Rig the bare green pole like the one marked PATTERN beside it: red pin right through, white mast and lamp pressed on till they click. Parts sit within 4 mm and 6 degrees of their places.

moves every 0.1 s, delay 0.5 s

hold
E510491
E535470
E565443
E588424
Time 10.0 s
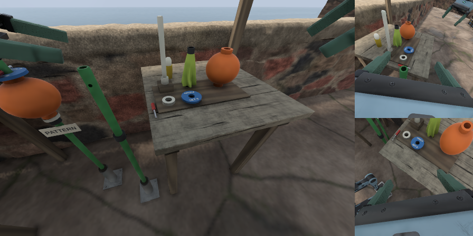C543 R565513317453582534546490588110e623486230 L445514316582533547547508412110e378564262 E497544

E591421
E572437
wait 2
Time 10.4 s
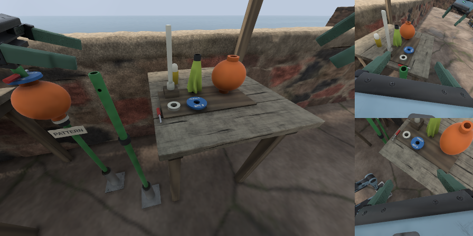C535 R578516303460582541560490579110e621489208 L460517322589533532532508405110e385567281 E507535

hold
hold
hold
hold
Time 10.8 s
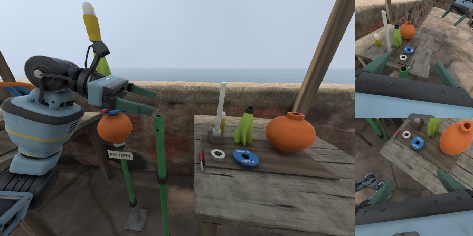C521 R596522276473582551580490559110e610494173 L488522328594533506504508400110e404573309 E523521

hold
R500499500 L500499500
R500495499e500496499 L500495499e496493498
R499489499e500490498 L500489499e493485496
R499483499e499483498 L499483499e492479494
R500480499e498479498 L499480499e493476494
R500476499e497477499 L500476499501500500500e494473495
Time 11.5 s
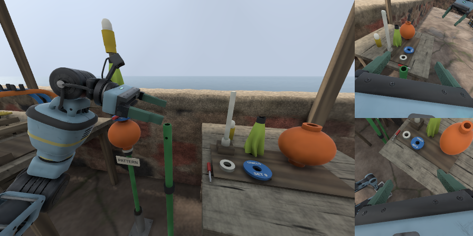C520 R597522274474582552581490557110e609494171 L490523328594533504502508400110e406573311 E524520

R500475500500500500500e497477500 L500475499e496472496
R500476500e497477499 L500476500e497474496
R500479500e498478499 L500479501e498476496
R500480500e498478499 L500480500e498478496
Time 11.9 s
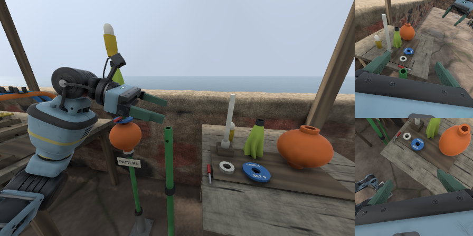C520 R598522276474582552581490557110e610494172 L491522329595532504502508400110e404570311 E524520

R500480500e498478499 L500479500e498478496
R500479500e498478499 L500479500e498477496
R500479501e498478500 L500480501e497477496
R500480501e498479500 L500481501e497478496
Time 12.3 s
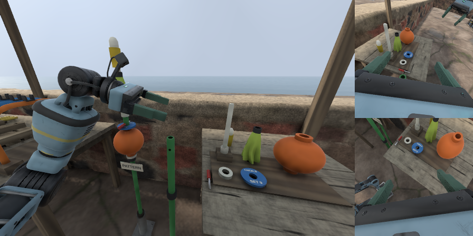C520 R599521279474581552581490557110e610495176 L492522333594532504502509400110e404570313 E524520

R500480500e498480499 L500480500e498478497
R500479500e498480499 L500479500e499478498
R500479500e498479500 L500479500e499478498
R500480500e498479500 L501480500e499478497
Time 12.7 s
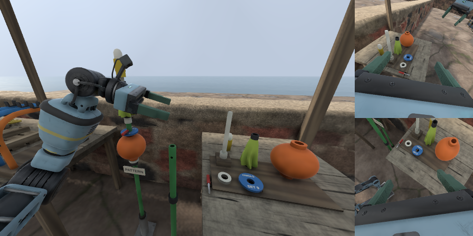C520 R600522282474581552581490557110e610495178 L493523335595532504502509400110e405570314 E524520

R500480501e498479500 L501479500e499478498
R501479501e498480500 L500479500e499478498
R501479500e498480500 L500480500e498478498
R500482500e498481499 L500482501e498479497
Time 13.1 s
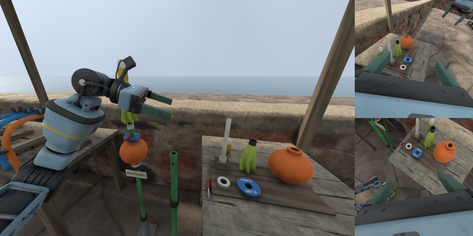C520 R601522284474581552581490557110e610494180 L494523338595532505502509400110e405568315 E524520

R500482500e498480499 L500482501e498479497
R500483501e499480500 L500483500e498480497
R500485501e500481500 L500486500e497481496
R501491501e500486500 L500491501499500500500e496486496
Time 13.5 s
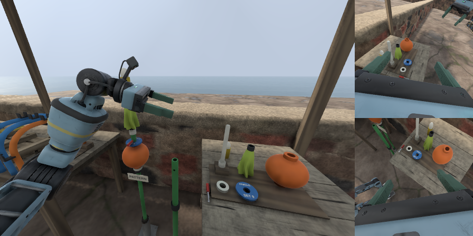C520 R603522287474581552581490557110e611495183 L496523340595532504502509400110e406568316 E524520

Le498493498
L501500501
hold
hold
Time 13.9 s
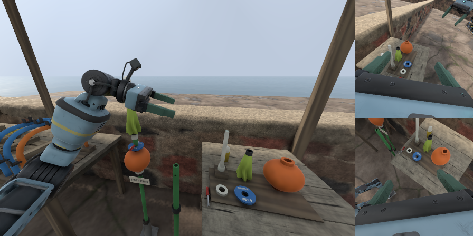C520 R604524289474582552581490557110e611496186 L497525343595532505502509400110e405569317 E524520

hold
hold
B500499500
B500497501
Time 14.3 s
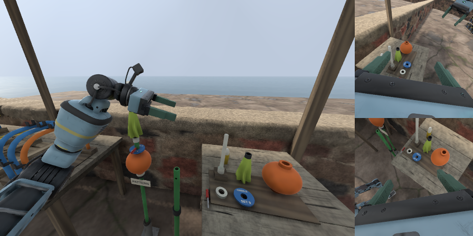C520 R604526290474582552581490557110e612497186 L497526344595532504502508400110e405570317 E524520

B501494502
B501491503
B502488504
B502486506
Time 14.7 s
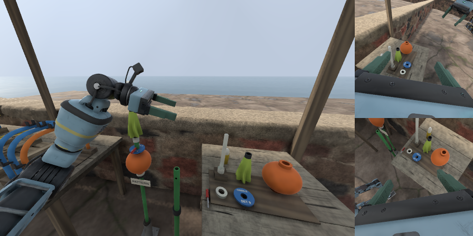C520 R604526290474582552581490557110e612496186 L497526344595532504502508400110e405570317 E524520

B502483507
B503481507
B503478507
B503476508
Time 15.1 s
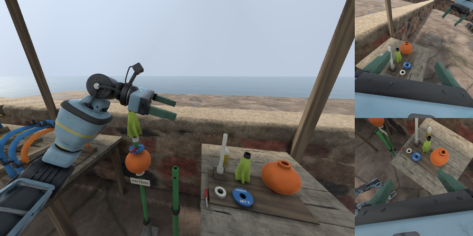C520 R604525290474582552581490557110e611496186 L497526344595532504502508400110e405570318 E524520

B504474510
B504472511
L500500500 B504470511
B505468511
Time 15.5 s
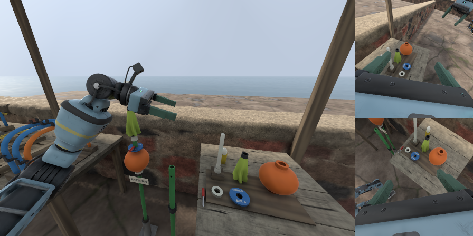C520 R604525290474582552581490557110e612496186 L497526343595532504502508400110e406570317 E524520

B505466512
B505465513
B505464513
B506463513
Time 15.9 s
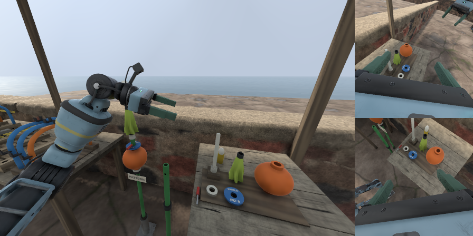C520 R604525290474582552581490557110e612496186 L497526343595532504502508400110e405570317 E524520

B506462514
B506462514
B505461514
B505461514
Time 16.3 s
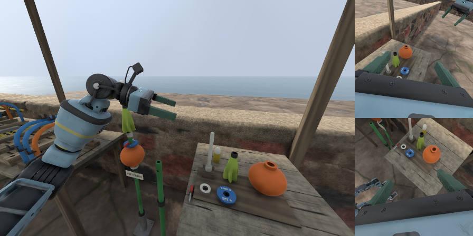C520 R604525290474582552581490557110e610496186 L497526343595532504502508400110e404570318 E524520

B506461514
B506461514
B506461514
B506462514
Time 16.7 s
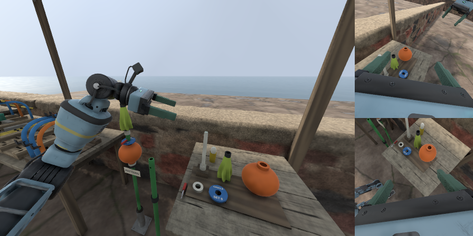C520 R604525290474582552581490557110e609496186 L497526343595532504502508400110e404570318 E524520

B505463514
B505463513
B505464513
B505466512
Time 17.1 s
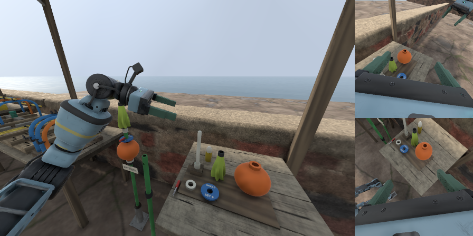C520 R604525290474582552581490557110e611496186 L497526343595532504502508400110e405570317 E524520

B505468512
B504470511
B504471510
B504473510
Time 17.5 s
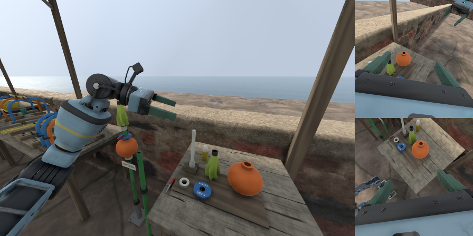C520 R604526290474581552581490557110e609496186 L497526343595532504502508400110e404570318 E524520

B504475509
B503477508
B503480507
B502483507
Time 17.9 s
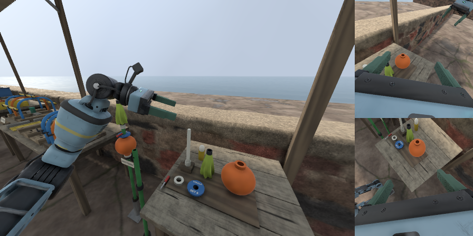C520 R604525290474582552581490557110e611496186 L497526343595532504502508400110e405570317 E524520

B502485506
B502487504
B501490503
B501493503
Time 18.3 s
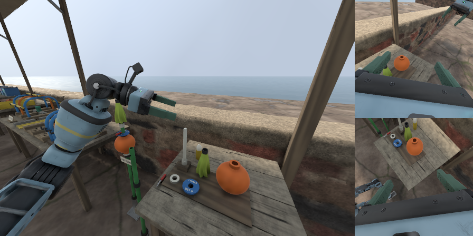C520 R604525290474581552581490557110e610496186 L497526343595532504502508400110e404570318 E524520

B501496502
hold
hold
hold
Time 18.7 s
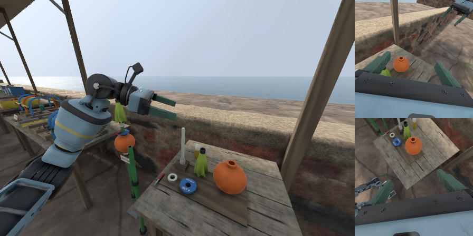C520 R604526290474581552581490557110e611496186 L497526343595532504502508400110e405570317 E524520

hold
hold
hold
L500498500500500500463
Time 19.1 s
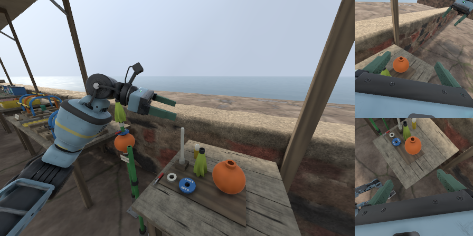C520 R604525290474582552581490557110e611496186 L497526343595532504502508400110e405570317 E524520

L500490501500499501500
L499484503499498502500
L498490506497496504500
L497505510496494506500
L495525515495490508500
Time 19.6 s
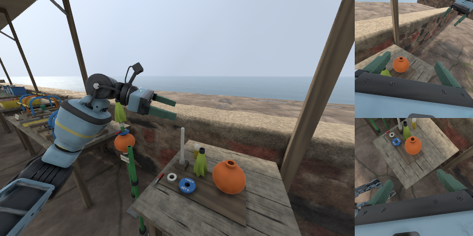C520 R604525290474582552581490557110e611496186 L497526343595532504502508400110e405569317 E524520

L494542518494488509500
L494551518494487509500
L494553517495487508500
L494554516496487507500
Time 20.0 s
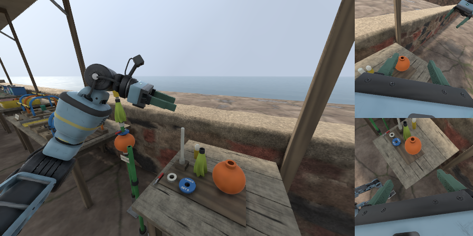C520 R604525290474581552581490557110e611496186 L496524347591539510509504400073e407564319 E524520

L494554516496488507500
L495554515496488506500
L495553515497488505500
L495553515498488505500
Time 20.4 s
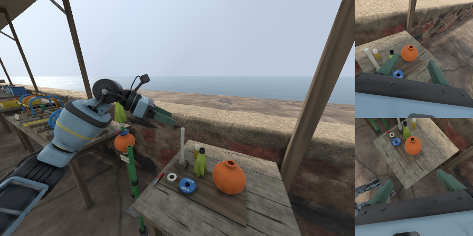C520 R604525290474581552581490557110e611496186 L494543354583551521526498403073e400569315 E524520

L495553515498488504500
L495552514498489503500
L495553514499489503500
L496552514500489503500
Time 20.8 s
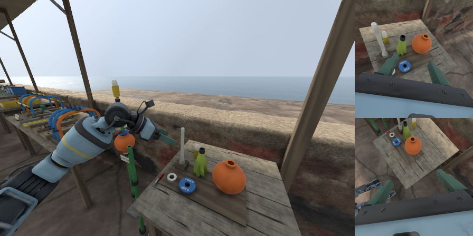C520 R604525290474581552581490557110e611496186 L492567361573560533544496410073e395576311 E524520

L497553514499489503500
L497553514500489502500
L497553514500490502500
L497550514500491502500
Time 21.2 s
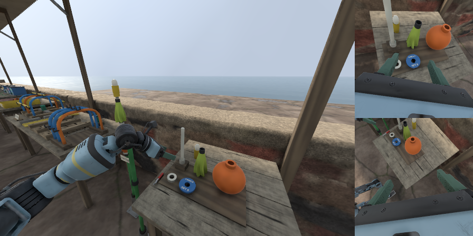C520 R604525290474581552581490557110e611496186 L489594368562565545560497420073e393583307 E524520

L497547513501492501500
L499538510501495500500
L500526507500497500500
L500513504
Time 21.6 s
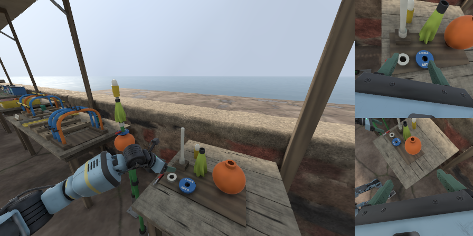C520 R604525290474582552581490557110e611496186 L488617374552567553572499431073e396592303 E524520

L500504501
hold
hold
hold
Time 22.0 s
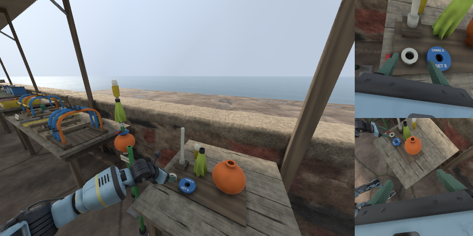C520 R604525290474582552581490557110e611496186 L487631378548567557577500436073e400599301 E524520

L503507508e506499504
L506514515
L508517516
L508516513
L507513510
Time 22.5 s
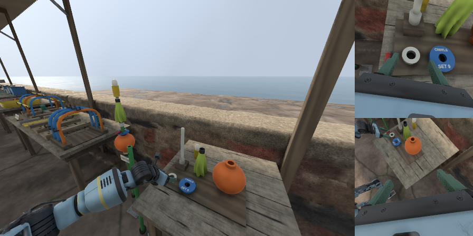C520 R604525290474582552581490557110e611496186 L487632379548567557577500436073e400600301 E524520

L505510507
L503505504
hold
L500500500
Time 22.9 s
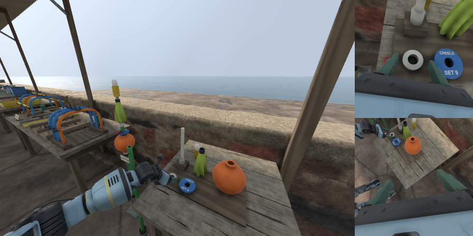C520 R604526290474582552581490557110e611496186 L491639386548567557577500436073e407601303 E524520

L500500499500500501460
L500500499500500500460
L500500500500500500460
L500501500500500500460
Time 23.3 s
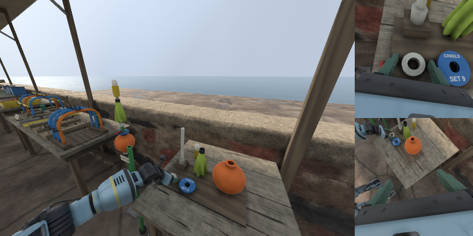C520 R604526290474582552581490557110e611496186 L492641387548567557577500436073e409602303 E524520

L500501500500500500490
L500501500500500500490
L500501500500500500490
hold
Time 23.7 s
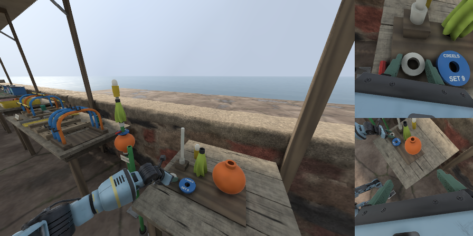C520 R604526290474581552581490557110e611496186 L492641387548567557577500436053e409602303 E524520

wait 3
L500489500
L500476500
L500462501
L499456501
L499454500
L496454500500498500500
L486456498499495501500
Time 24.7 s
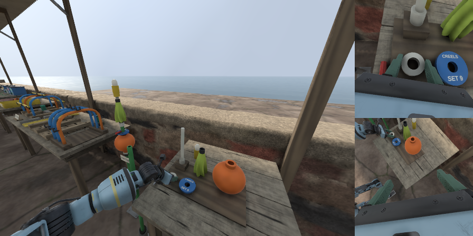C520 R604526290474582552581490557110e611496186 L492634387548567557577500436053e409601304 E524520

L475460495499492501500
L467464494499489500500e477482499
L462468493499488500500
L458471493500488501500
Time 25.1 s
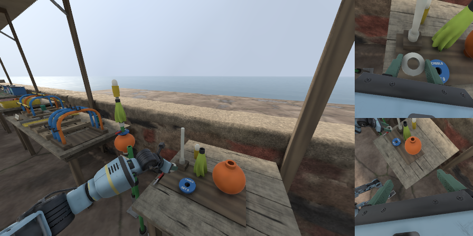C520 R604526290474581552581490557110e611496186 L491617387547567558578500437053e406594308 E524520

L456475493500488501500
L455477493500488500500
L455479493500489499500
L456482494500491500500
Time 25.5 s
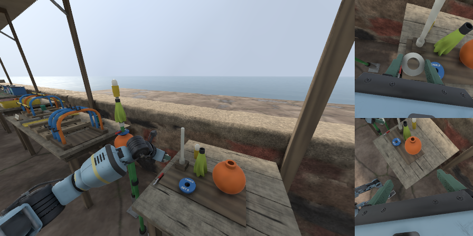C520 R604525290474581552581490557110e611496186 L475598384536568564587500451053e397587307 E524520

L458485496501492500500
L467489497
L477493498500498500500
L488496500
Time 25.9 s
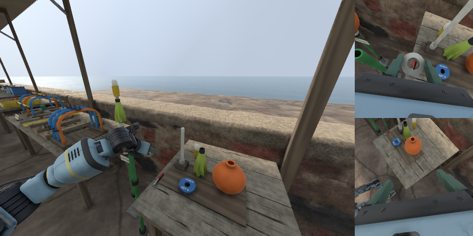C520 R604525290474581552581490557110e611496186 L458589381526568569594500465053e385579302 E524520

hold
hold
hold
L493501511
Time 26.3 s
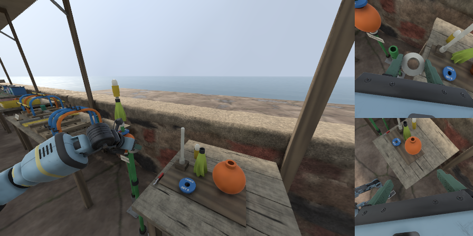C520 R604525290474581552581490557110e612496186 L443584379520567571596500473053e375572295 E524520

L486501522
L482502528
L481504528
L486507520500500501500
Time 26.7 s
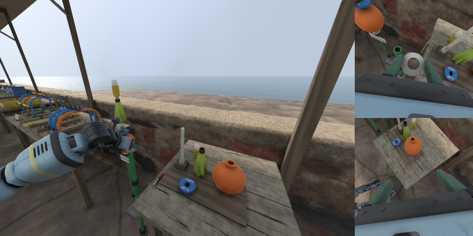C520 R604525290474581552581490557110e611496186 L442584380520567571596500473053e374571295 E524520

L493509510
L498509504
L500510501
L500510500
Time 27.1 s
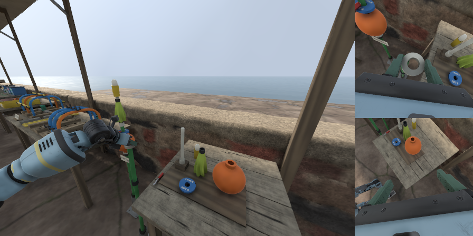C520 R604525290474582552581490557110e611496186 L435585390520567571596500473053e376572296 E524520

L500512500
L499520499
L500530499e496503494
L500539500
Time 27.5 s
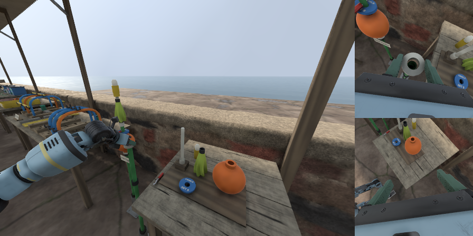C520 R604525290474581552581490557110e611496186 L433589393520567571596501473053e377574297 E524520

L500544500
L500548499
L500548499
L500549499
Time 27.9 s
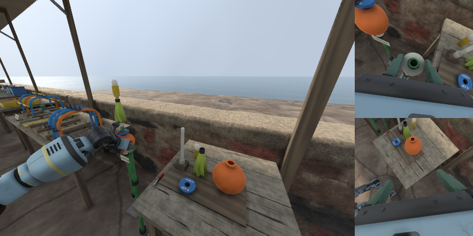C520 R604525290474581552581490557110e611496186 L433598393520568571596501473053e376575295 E524520

L500548500
L501547500
L501547499
L500540499
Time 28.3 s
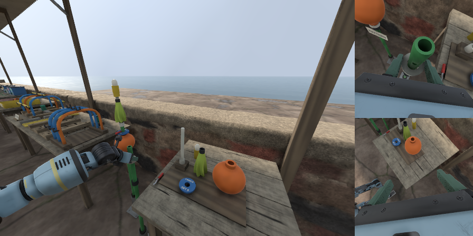C520 R604526290474582552581490557110e611496186 L433618393520567571596501473053e376582293 E524520

L500532499500500499500e507512499
L500523499
L501514500
L500507500
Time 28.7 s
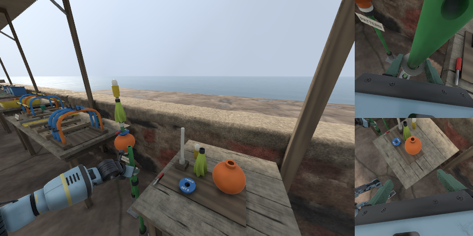C520 R604526290474581552581490557110e611496186 L433639393519567571596501473053e380591291 E524520

hold
L500502499
hold
L500502499499500500523
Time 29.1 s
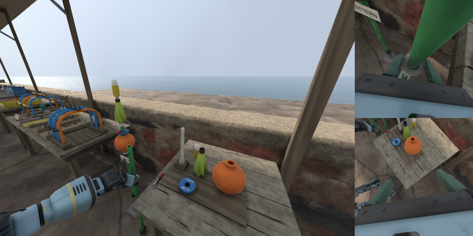C520 R604525290474582552581490557110e611496186 L433650393520567571596500473053e383595290 E524520

hold
hold
hold
hold
hold
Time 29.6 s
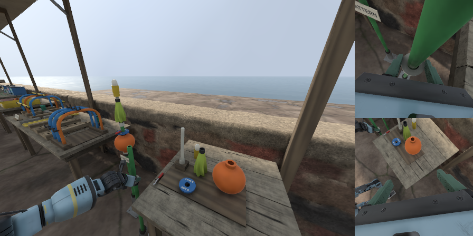C520 R604525290474581552581490557110e611496186 L433651393520568571596500473065e383595290 E524520

hold
hold
hold
hold
hold
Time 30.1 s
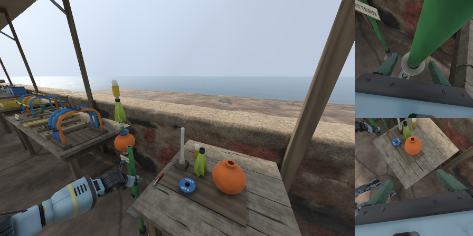C520 R604525290474582552581490557110e611496186 L433651393520568571596500473076e383595290 E524520

hold
L497494490
L493487478
L490481469
L491479466
L498479470500501500500
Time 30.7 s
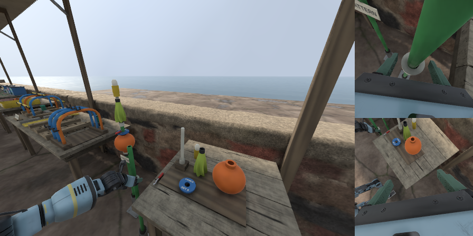C520 R604525290474581552581490557110e611496186 L433650393520568571596500473076e383595290 E524520

L507480476499503501500
L522478480498507501500
L537474483497510501500e501489509
L545473486497512502500e509499514
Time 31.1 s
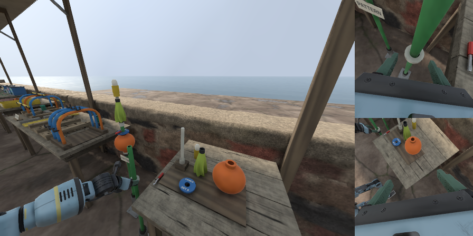C520 R604525290474581552581490557110e612496186 L430642379520567571596500473076e372587284 E524520

L548474489497513502500
L549477490497513501500
L550477492497513501500
L551477494498512500500
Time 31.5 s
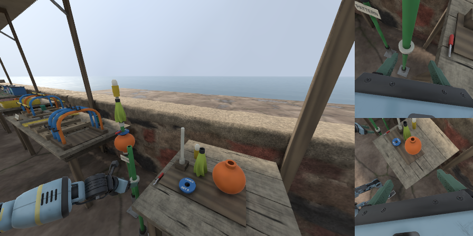C520 R604525290474582552581490557110e611496186 L439633371525570567593501464076e369580284 E524520

L552478494499513500500
L552479495499513500500
L551479496499512499500
L551479496500512499500
